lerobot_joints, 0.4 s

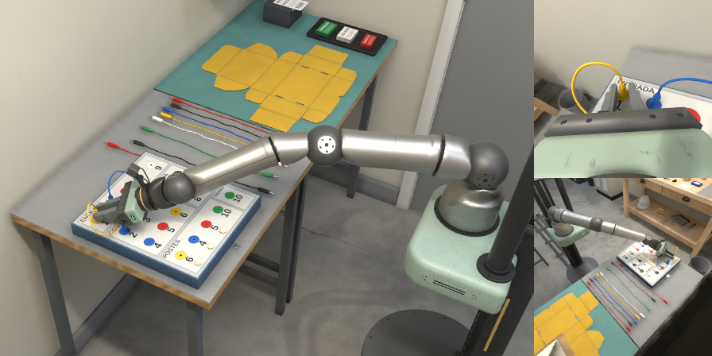R joints -18 84 42 35 70 -17 72, 852 441 66, 82 38 -44, 42 -91 0, 20. Torso joints 493. Camera -1 1363 1284, 30 -68 -67, -89 -45 6
{"j1.pos": -18.1, "j2.pos": 83.5, "j3.pos": 41.8, "j4.pos": 35.1, "j5.pos": 70.1, "j6.pos": -17.2, "j7.pos": 71.8, "grip.pos": 18, "t1.pos": 493.4}

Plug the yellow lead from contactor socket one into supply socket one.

{"j1.pos": -16.6, "j2.pos": 81.1, "j3.pos": 41.2, "j4.pos": 40.9, "j5.pos": 62.8, "j6.pos": -18.3, "j7.pos": 80.7, "grip.pos": 18, "t1.pos": 493.2}
